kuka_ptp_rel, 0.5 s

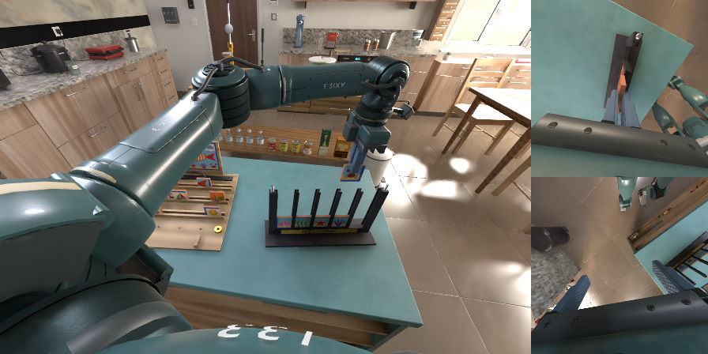R joints 136 60 -99 119 -55 105 -117, 320 -240 418, 0 0 -100, 0 100 0, 110. L joints 98 17 -94 64 -82 92 -9, 569 101 262, -1 0 -100, -82 -57 0, 7. Torso joints 491. Base. Head 34 40. Camera 100 48 578, 63 43 -64, 56 -83 0

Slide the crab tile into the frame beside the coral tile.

L: PTP_REL {A1 -1.42, A2 -10.99, A3 0.06, A4 -13.64, A5 -0.27, A6 -0.35, A7 -2.09}
L: GRIP(0.0)
